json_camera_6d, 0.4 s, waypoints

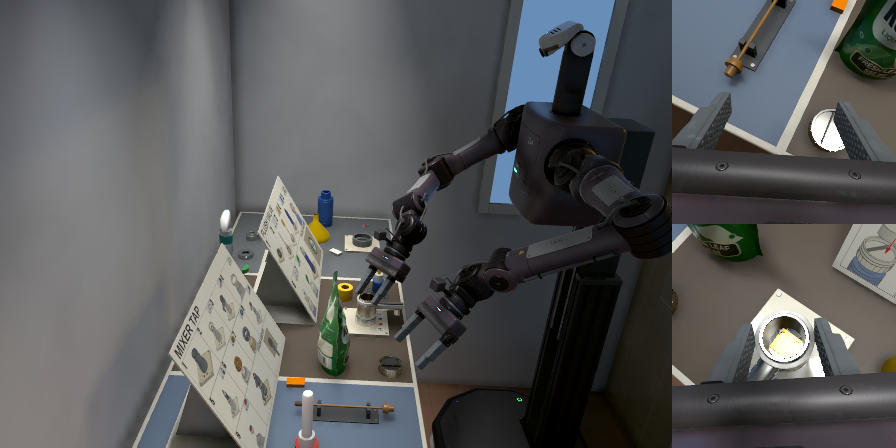R 83 186 1473, -56 83 -9, -63 -35 70, 52. L 164 275 1237, -69 72 5, -36 -40 85, 90. Base. Camera 860, 4 -91 -41
{"right": {"position": [0.083, 0.186, 1.473], "rotation": [-0.544, -0.445, -0.712, -0.629, -0.346, 0.697], "gripper": 0.052}, "left": {"position": [0.164, 0.275, 1.237], "rotation": [-0.626, -0.570, -0.532, -0.356, -0.399, 0.845], "gripper": 0.090}, "base": [0.000, 0.000, 0.000]}

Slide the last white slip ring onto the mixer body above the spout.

{"right": {"position": [0.083, 0.186, 1.473], "rotation": [-0.544, -0.445, -0.712, -0.629, -0.346, 0.696], "gripper": 0.069}, "left": {"position": [0.164, 0.275, 1.238], "rotation": [-0.626, -0.570, -0.532, -0.356, -0.398, 0.846], "gripper": 0.090}, "base": [0.000, 0.000, 0.000]}
